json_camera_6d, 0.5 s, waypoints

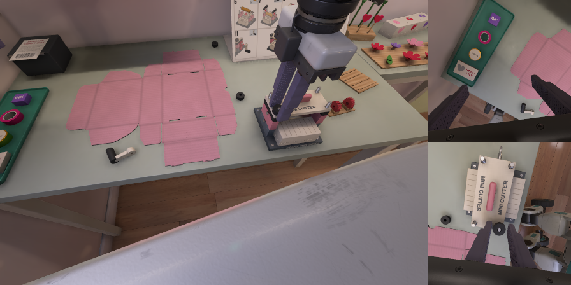R 140 -74 387, 0 54 84, 19 82 -53, 32. L -443 -142 298, 0 54 84, 65 -64 41, 128. Base. Head -20 57. Camera 391, 0 -54 -84
{"right": {"position": [0.140, -0.074, 0.387], "rotation": [0.981, -0.164, 0.105, 0.195, 0.824, -0.531], "gripper": 0.032}, "left": {"position": [-0.443, -0.142, 0.298], "rotation": [-0.759, -0.545, 0.355, 0.651, -0.637, 0.413], "gripper": 0.128}, "base": [0.000, 0.000, 0.000], "head": [-0.340, 0.995]}

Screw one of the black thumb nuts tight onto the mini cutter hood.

{"right": {"position": [0.140, -0.073, 0.387], "rotation": [0.656, -0.632, 0.413, 0.754, 0.553, -0.354], "gripper": 0.032}, "left": {"position": [-0.442, -0.142, 0.299], "rotation": [-0.759, -0.545, 0.355, 0.651, -0.637, 0.413], "gripper": 0.128}, "base": [0.000, 0.000, 0.000], "head": [-0.328, 0.986]}
